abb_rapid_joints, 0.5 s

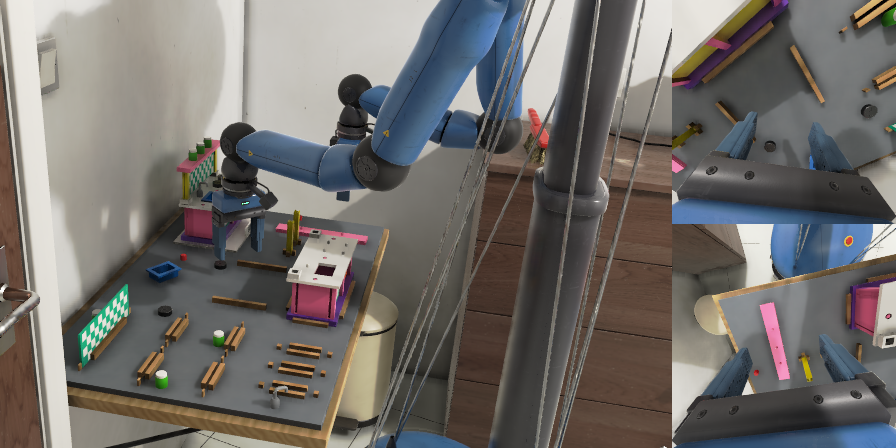R joints 10 -17 119 0 -102 -10, 327 -259 916, 0 0 -100, 0 100 0, 94. L joints -25 17 72 0 -89 -19, 495 23 863, 0 0 -100, 69 73 0, 72. Torso joints 801. Base. Camera 76 1354 1536, 15 -90 -40, -98 -20 7
T_ROB_R: MoveAbsJ [10.0,-16.6,119.0,0.0,-102.4,-10.0], vmax, fine, tool0;
T_ROB_R: g_MoveTo 94.0;
T_ROB_L: MoveAbsJ [-24.9,16.9,72.2,0.0,-89.3,-18.6], vmax, fine, tool0;
T_ROB_L: g_MoveTo 72.2;
Set_torso [801.3];
Set_base [0.0,0.0,0.0];

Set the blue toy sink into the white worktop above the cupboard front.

T_ROB_L: MoveAbsJ [-23.7,24.7,55.6,0.1,-80.3,-7.6], vmax, fine, tool0;
Set_base [-0.1,0.0,0.0];
